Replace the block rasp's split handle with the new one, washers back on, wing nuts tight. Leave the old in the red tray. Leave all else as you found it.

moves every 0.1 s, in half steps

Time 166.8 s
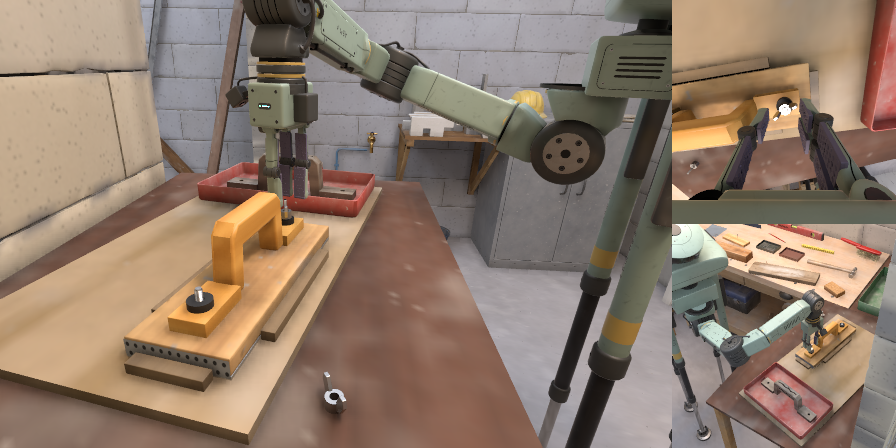C522 R485544392500600500533500594038e529506467

R500500500500400500500e501494498
R500500500500398500500
R500500500500396500500e500500500
R501500498500400500500e501494498
R500500500500398500500
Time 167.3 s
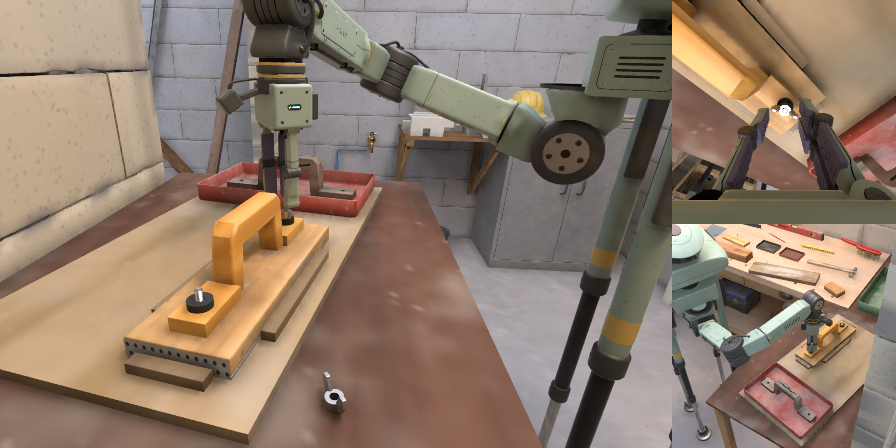C522 R485544392500600500445500583038e529505467

R502500501500404500500
R500508500500438500500
R500516500500478500500
R500524500
R502526501
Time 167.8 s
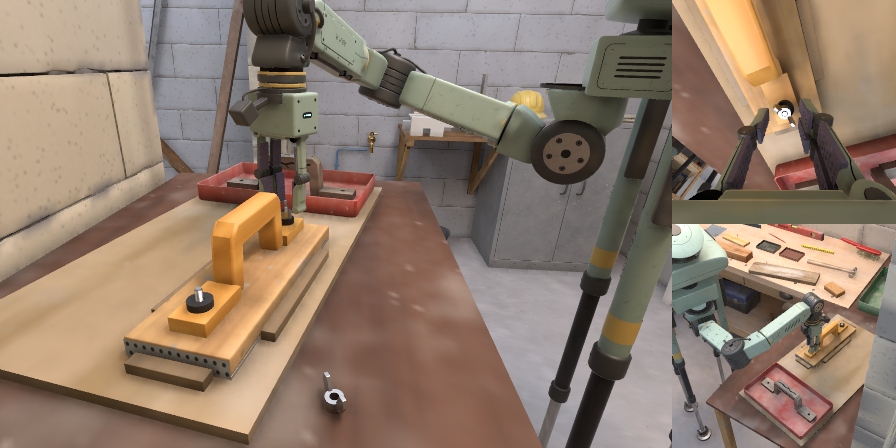C522 R485548392500600500418500557038e528509468

R500518500
hold
R500500500
hold
R500500500500506500462
R500500500500540500500
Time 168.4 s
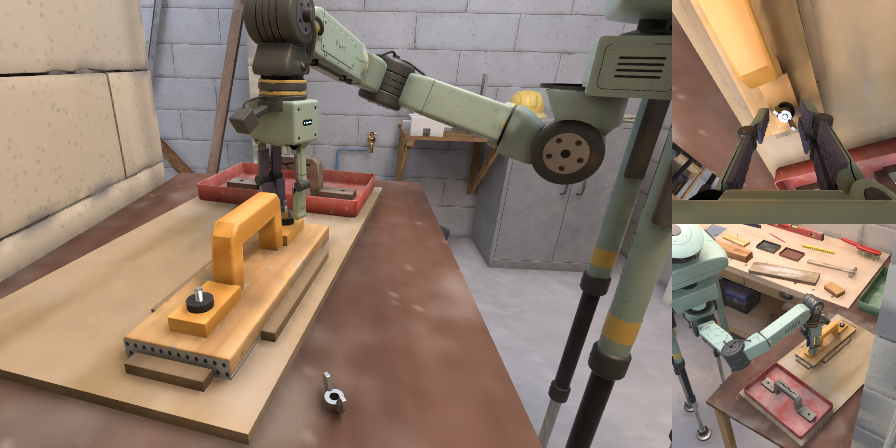C522 R485549392500600500418500558038e528510468

R500500500500578500500
R500500500500596500500
R501500496500600500500
R500500497500604500500
R499500502500602500500
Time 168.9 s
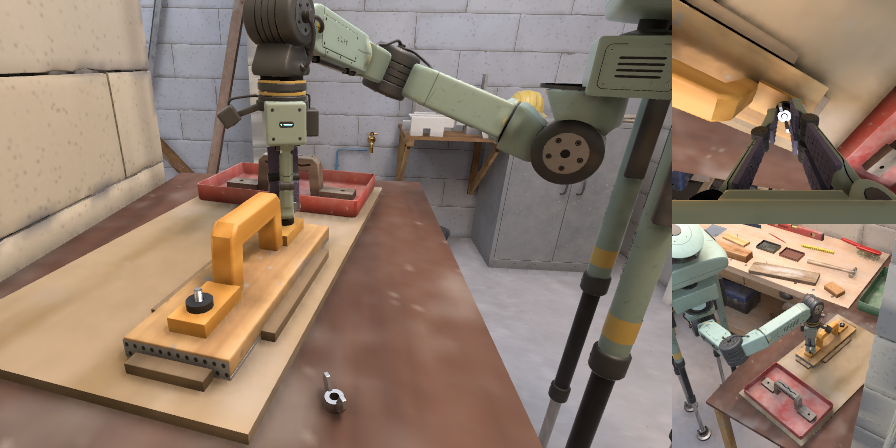C522 R485549392500600500487500599015e530504468

R499500502500602500500
R499500502502600501500
R499500502502602501500e507482498
R499500502502598501500e497506500
R499500502500578500500
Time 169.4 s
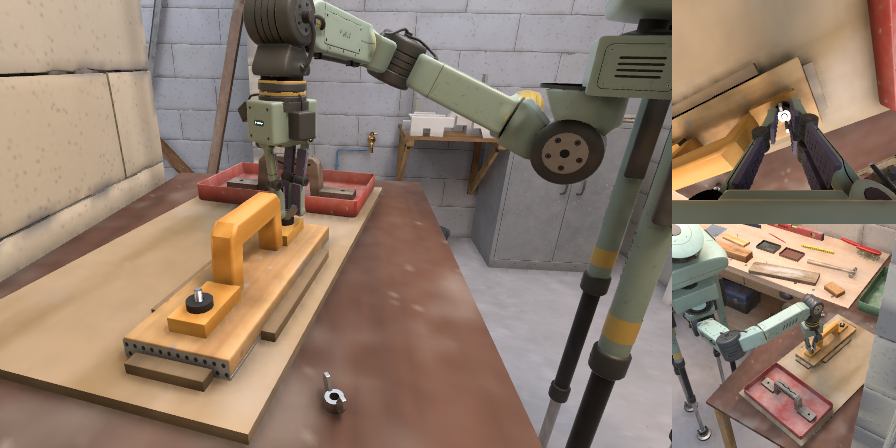C522 R485549392500600500571500571014e532500468

R499500502500554500500
R499500502500544500500
R499500502500542500500
R499500502501542498500e500498497
R499500502501540498500e492520501
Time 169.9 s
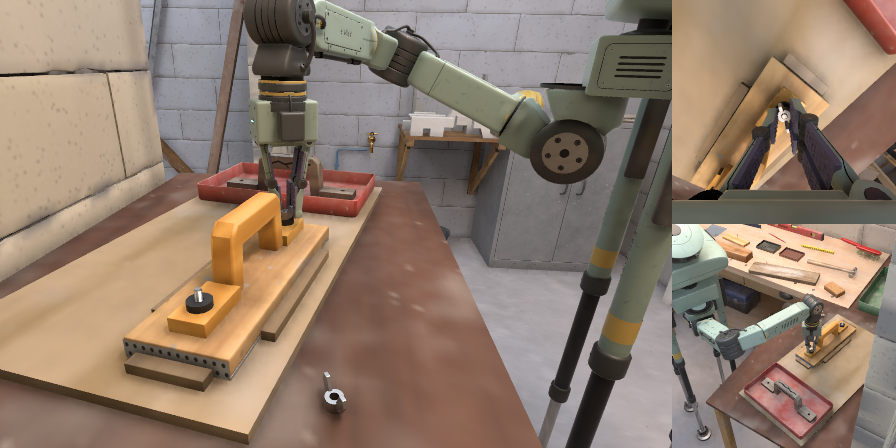C522 R485549392500600500594500535014e533498468

R499500502501532498500
R499500502501522498500
R499500502501518498500
R499500502501518498500
R500500500500498500500
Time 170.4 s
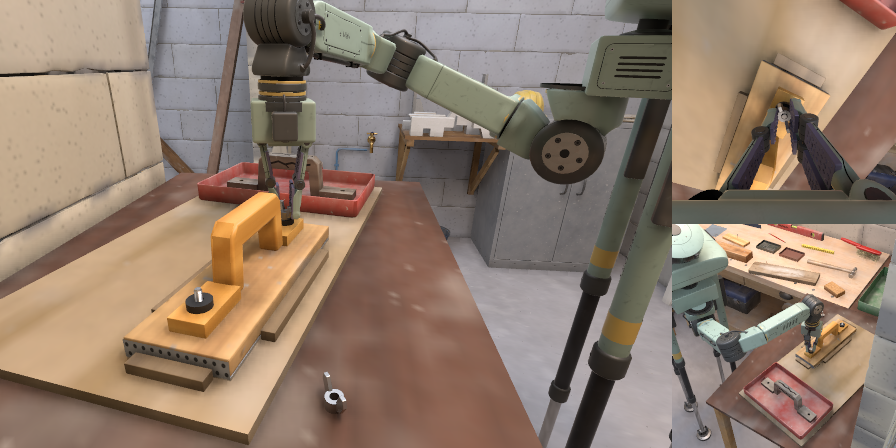C522 R485549392500600500599500517014e532500469

hold
hold
hold
hold
R500500500500498500519
hold
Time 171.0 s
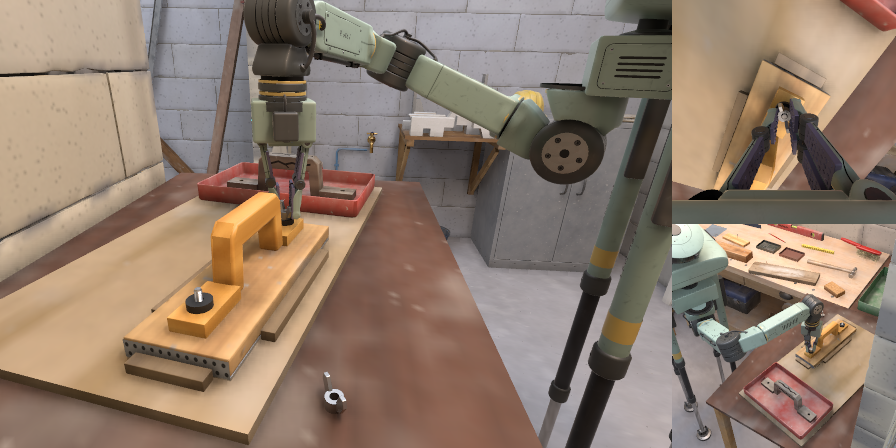C522 R485549392500600500598500520014e532500469

hold
hold
hold
hold
hold
R500494500
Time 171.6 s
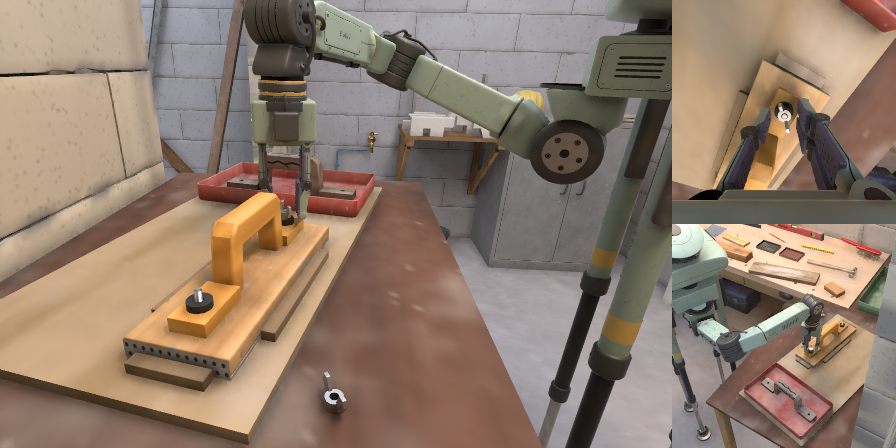C522 R485549392500600500598500521033e532500469

R500484500
R500464500
R500446500
R501434496500494500500
R503432487500484500500
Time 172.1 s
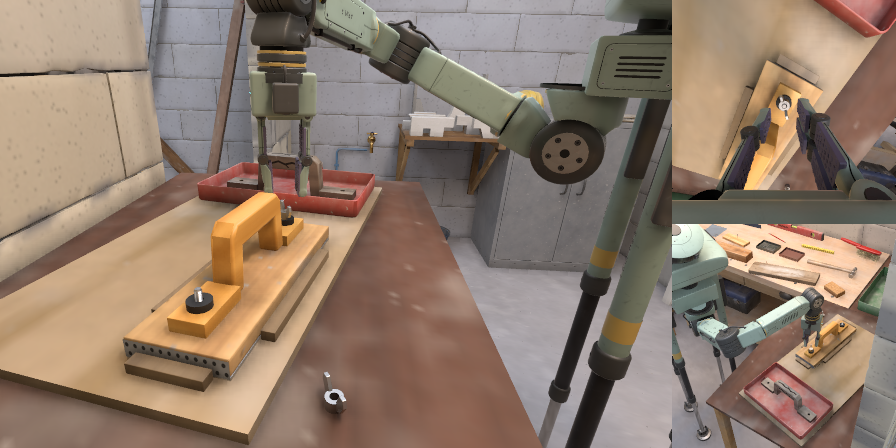C522 R485539392500600499597501522033e533495467

R506446472500464500500
R510464457500444500500
R513480447500430500500
R515490441500422500500e473516454
R518498438502416501500e471522452
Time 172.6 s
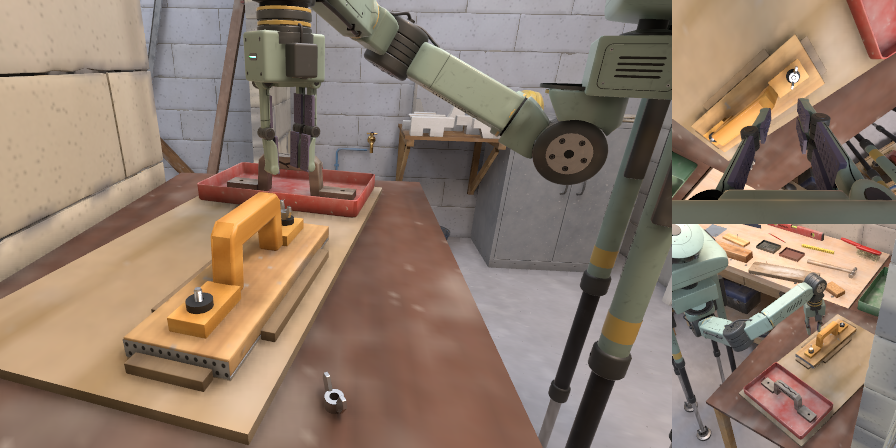C522 R487530381500600499574501567033e529494457

R518504438502416501500
R516506439500418500500
R516508439500418500500
R516512437500416500500
R516514437500418500500
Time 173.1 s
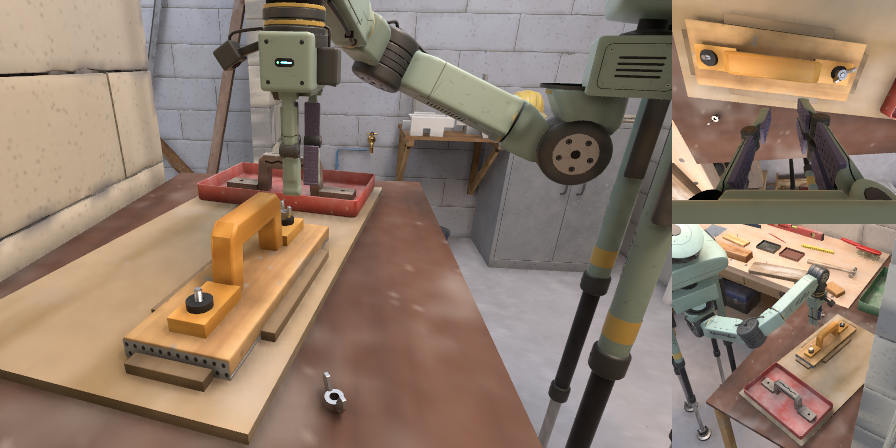C522 R492531364500600500507500600033e523499444

R515516438500418500500
R516518439500418500500
R518520438500416500500
R516520439500416500500e495506454
R515522438497416500500e498502453
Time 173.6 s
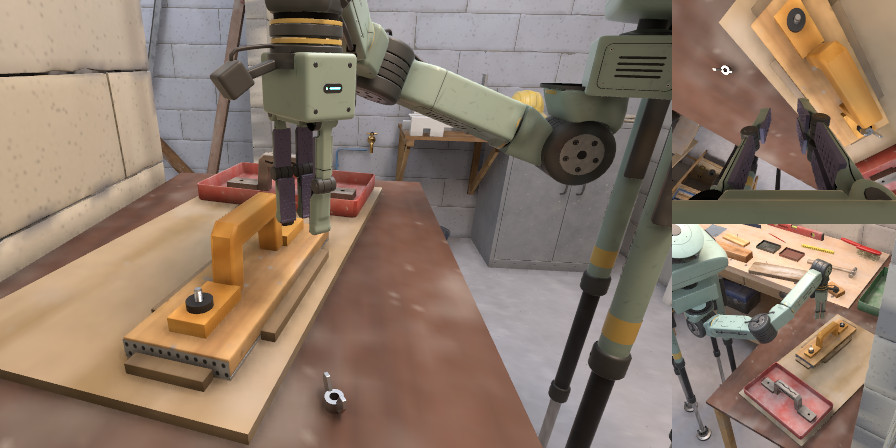C522 R496536350500600501442500582033e521503430

R516524439497418500500
R518528438500416500500
R518530438500416500500
R515534438499418502500
R516538439497416500500e503510454
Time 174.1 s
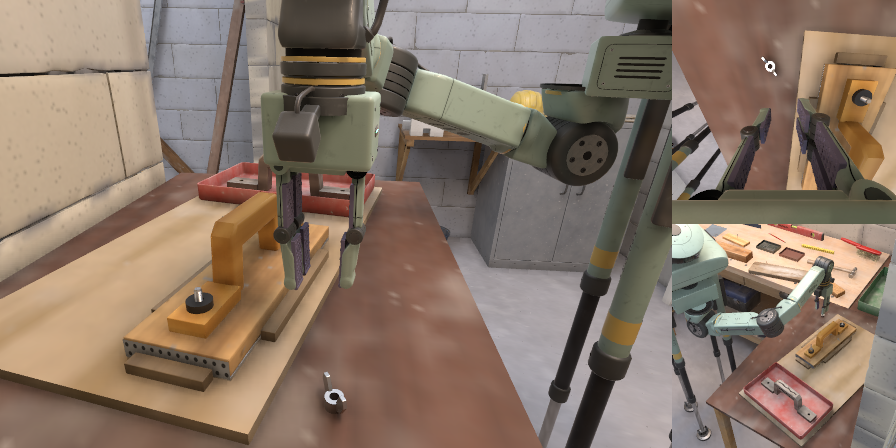C522 R501544332500600500401500512033e520508416

R515542441500420500500e507504455
R515540448500428500500
R510538460500446500500
R507532475497464500500
R503522487497482500500
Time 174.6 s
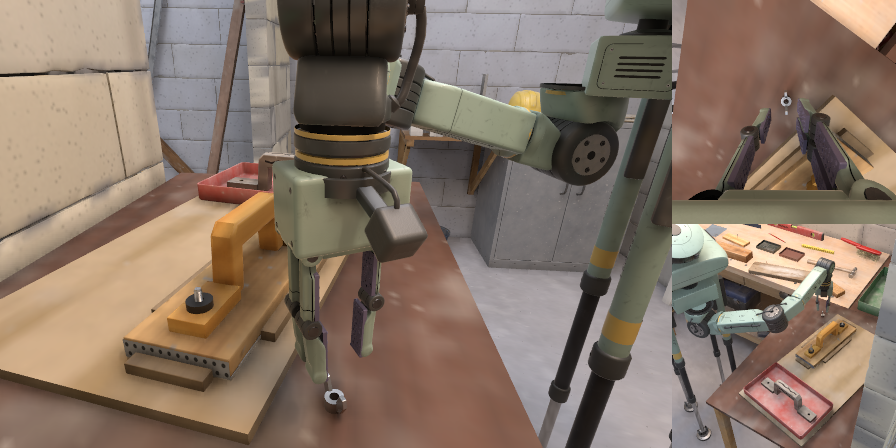C522 R504554320500600500410501457033e521511406

R501514496
R500506500
R500502500500500500500
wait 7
R499500502
hold
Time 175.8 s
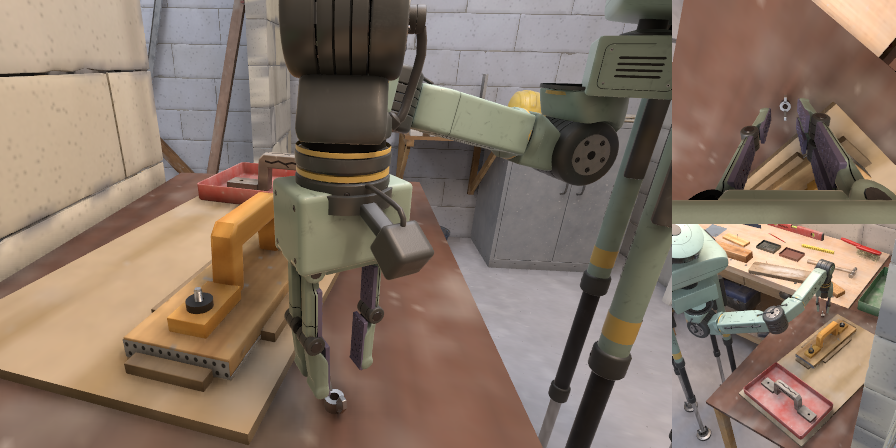C522 R504556319500600500411500454033e521512406

hold
hold
R502508501
R499516502
R499524502
R500530500
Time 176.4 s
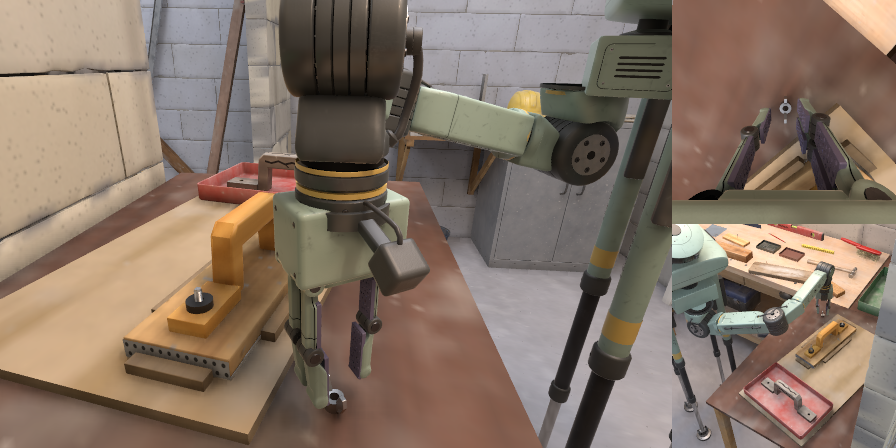C522 R504559319500600500411500454033e520514407

R500528500
R500524500
R500516500
R500510500
hold
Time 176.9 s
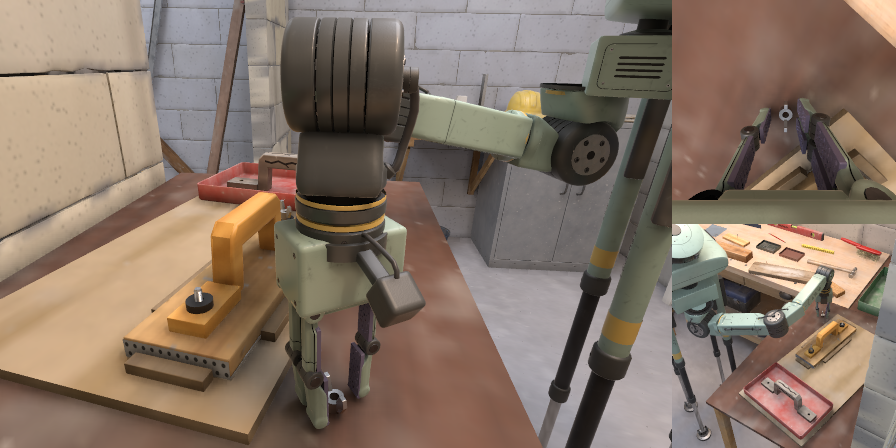C522 R504564319500600500411500454033e520516407

hold
R500500500500500500467
hold
hold
hold
hold
